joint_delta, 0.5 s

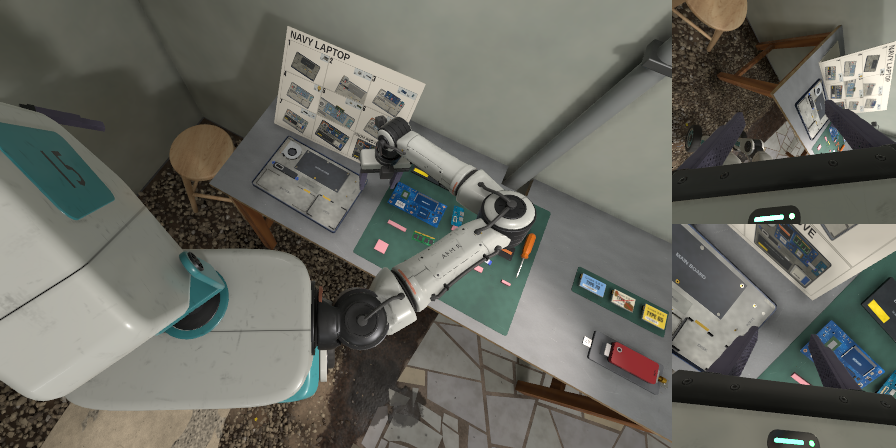R joints 99 62 -115 101 -88 73 36, 450 -343 60, 0 1 -100, 4 -100 -1, 81. L joints 35 86 -20 98 123 -80 46, 445 368 262, 29 -60 -74, 47 -59 66, 128. Torso joints 386. Base. Camera 22 -188 940, 32 -3 -95, -2 -100 3

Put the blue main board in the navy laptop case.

R516650487460492514533500 L496502499502501504498500 T502 B500500500
